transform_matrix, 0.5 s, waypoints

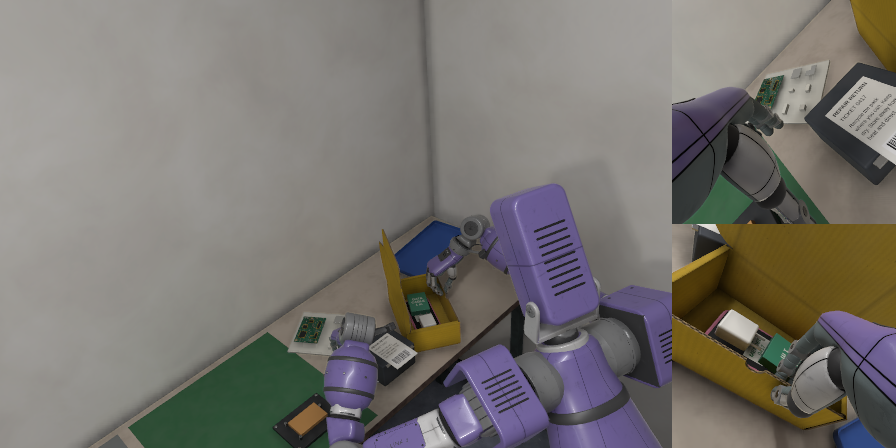R 644 -50 70, 0 0 -100, 28 96 0, 0, tips 16 41 123, 21 54 123, 4 54 125, -12 54 121. L 492 310 115, 0 0 -100, -100 0 0, 96, tips 15 12 123, 21 -106 124, 4 -106 125, -13 -107 122. Base. Camera -607 688 1291, 79 -28 -55, -41 -90 -13
right matrix: -0.960 0.281 0.001 0.644 0.281 0.960 0.001 -0.050 -0.001 0.001 -1.000 0.070; gripper: 0.000; thumb: 0.016 0.041 0.123; index: 0.021 0.054 0.123; middle: 0.004 0.054 0.125; ring: -0.012 0.054 0.121
left matrix: 0.000 -1.000 -0.001 0.492 -1.000 0.000 0.001 0.310 -0.001 0.001 -1.000 0.115; gripper: 0.096; thumb: 0.015 0.012 0.123; index: 0.021 -0.106 0.124; middle: 0.004 -0.106 0.125; ring: -0.013 -0.107 0.122
base: 0.000 0.000 0.000

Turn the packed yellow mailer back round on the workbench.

right matrix: -0.794 0.607 0.004 0.612 0.607 0.794 0.003 -0.082 -0.001 0.005 -1.000 0.070; thumb: 0.018 0.058 0.116; index: 0.021 0.047 0.121; middle: 0.005 0.046 0.121; ring: -0.012 0.050 0.120
left matrix: 0.000 -1.000 -0.001 0.492 -1.000 0.000 0.002 0.310 -0.002 0.001 -1.000 0.114
